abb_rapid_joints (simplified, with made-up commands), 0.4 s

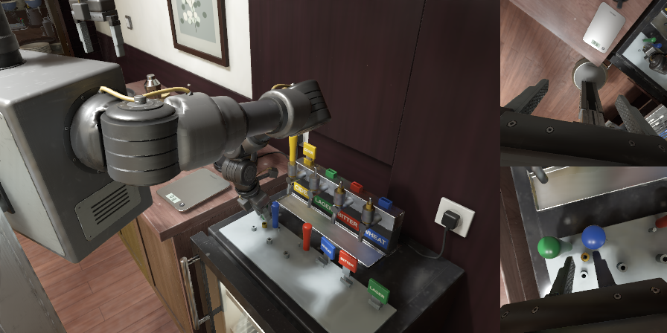R joints 81 17 -125 99 -60 -35 15, 515 -195 60, 34 -15 -93, -39 -92 0, 30. L joints 170 15 -144 121 -33 54 -172, 383 186 559, 0 0 -100, 0 -100 0, 110. Torso joints 936. Base. Camera -229 -616 766, 72 45 -53, 50 -86 -4
T_ROB_R: MoveAbsJ [81.2,17.0,-124.6,98.9,-60.0,-34.8,15.3], v10, fine, tool0;
T_ROB_R: g_MoveTo 30.4;
T_ROB_L: MoveAbsJ [169.6,15.1,-143.7,121.4,-32.6,54.5,-172.5], v10, fine, tool0;
T_ROB_L: g_MoveTo 110.0;
Set_torso [936.4];
Set_base [0.0,0.0,0.0];

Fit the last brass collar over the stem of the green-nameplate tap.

T_ROB_R: MoveAbsJ [77.9,16.4,-125.5,94.6,-56.5,-35.9,11.7], v80, fine, tool0;
